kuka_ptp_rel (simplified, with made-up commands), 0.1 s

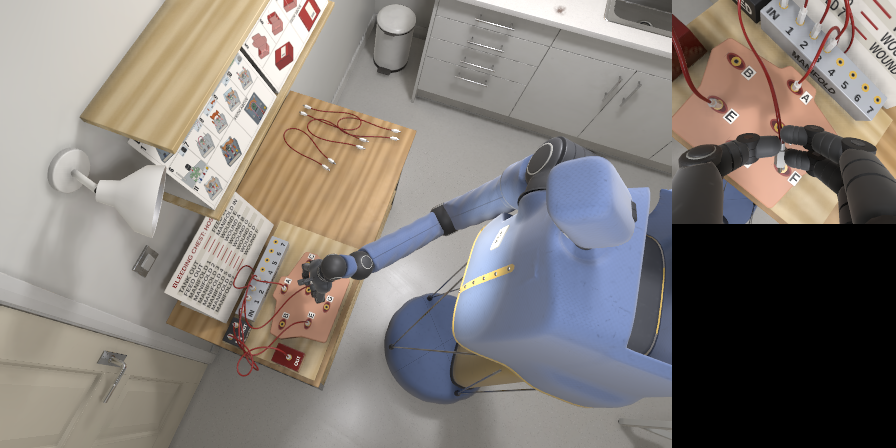R joints 16 7 -51 114 20 -105 83, 617 118 949, 31 7 -95, 61 -78 15, 0, tips 0 -15 159, 15 5 159, -15 11 160. Torso joints 914. Base. Camera 389 439 2438, 14 -35 -93, -93 -37 0

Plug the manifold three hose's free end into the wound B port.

PTP_REL {A1 -0.92, A2 1.92, A3 -1.10, A4 1.71, A5 -0.09, A6 6.30, A7 0.08}
GRIP(0.0)
SET_thumb({thumb_x 0.0, thumb_y 1.6, thumb_z -1.4})
SET_index({index_x 0.0, index_y -1.4, index_z -1.5})
SET_middle({middle_x 0.0, middle_y -1.1, middle_z -1.0})
